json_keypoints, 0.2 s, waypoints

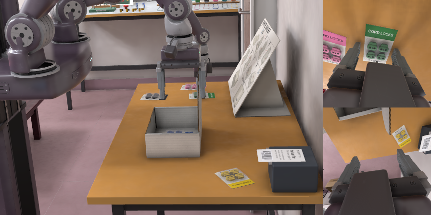R 456 -215 228, 0 1 -100, 100 -1 0, 93. L 480 456 16, -1 0 -100, 6 -100 0, 79. Base. Camera 550 -1542 652, -11 94 -33, 99 9 -5
{"right": {"points": [455.4, -215.3, 348.3, 399.2, -214.1, 228.1, 512.3, -215.0, 228.5]}, "left": {"points": [480.5, 455.9, 136.0, 482.8, 406.2, 16.1, 476.5, 505.1, 15.9]}, "base": [0.0, 0.0, 0.000]}

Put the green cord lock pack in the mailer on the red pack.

{"right": {"points": [455.3, -215.7, 348.2, 399.1, -214.4, 228.1, 512.2, -215.6, 228.4]}, "left": {"points": [479.8, 455.6, 134.0, 482.7, 405.6, 14.2, 476.7, 504.5, 13.7]}, "base": [0.3, -0.2, 0.000]}
